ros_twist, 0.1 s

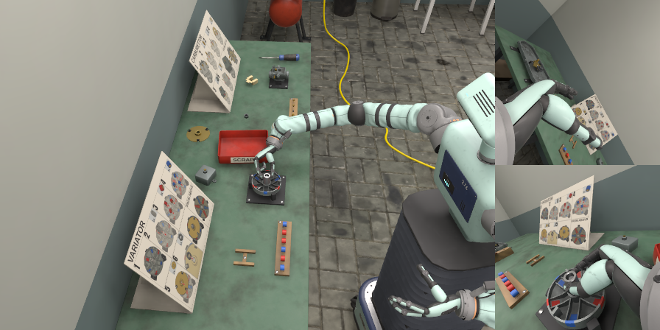R 618 -313 76, 0 87 -50, 100 0 0, 12, tips 13 20 105, 14 51 106, 6 38 52. L 408 315 347, 57 -81 15, -81 -53 26, 81, tips 13 10 103, 18 -89 104, 3 -89 105. Base. Camera 824 762 1290, -9 -68 -73, -99 16 -3

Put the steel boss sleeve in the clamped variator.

right_twist: {linear: {x: -0.001, y: 0.002, z: -0.027}, angular: {x: 0.00, y: 0.00, z: 0.00}}
right_gripper: {position: 0.000}
right_thumb: {thumb_x: 0.000, thumb_y: 0.000, thumb_z: 0.000}
right_index: {index_x: 0.000, index_y: 0.000, index_z: 0.000}
right_middle: {middle_x: 0.000, middle_y: 0.000, middle_z: 0.000}
left_twist: {linear: {x: 0.000, y: 0.000, z: 0.000}, angular: {x: 0.00, y: 0.00, z: 0.00}}
left_gripper: {position: 0.081}
left_thumb: {thumb_x: 0.000, thumb_y: 0.000, thumb_z: 0.000}
left_index: {index_x: 0.000, index_y: 0.000, index_z: 0.000}
left_middle: {middle_x: 0.000, middle_y: 0.000, middle_z: 0.000}
cmd_vel: {linear: {x: 0.000, y: 0.000}, angular: {z: 0.00}}
